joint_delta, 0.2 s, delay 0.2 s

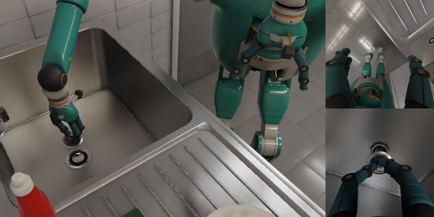R joints 56 97 -66 82 -76 59 104, 410 -588 125, -2 0 -100, 29 96 0, 6, tips 0 -14 145, 12 4 145, -12 15 147. L joints 132 34 -72 86 -69 98 -6, 435 -58 451, 0 0 -100, 0 -100 0, 126, tips 0 75 145, 12 -74 147, -12 -74 147. Torso joints 413. Camera 1018 -193 912, -69 -12 -71, -17 99 0

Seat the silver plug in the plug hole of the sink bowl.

R494429443433495433481494t500514493i500498499m500480491
